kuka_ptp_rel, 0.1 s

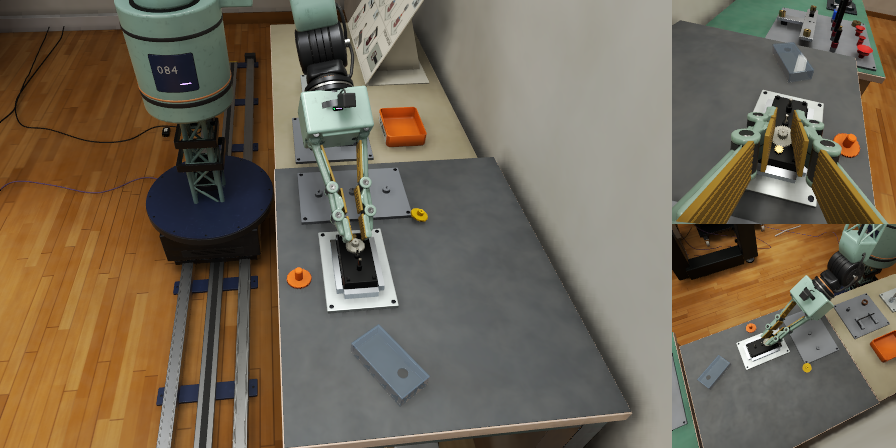R joints -33 50 112 -146 39 -12, 910 420 75, 82 10 -57, 12 -99 0, 21. Torso joints 167. Base. Camera 1499 311 684, -70 9 -71, 11 99 2

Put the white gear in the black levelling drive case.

PTP_REL {A1 -0.80, A2 -0.68, A3 0.21, A4 0.60, A5 -0.65, A6 -1.89}
GRIP(49.6)
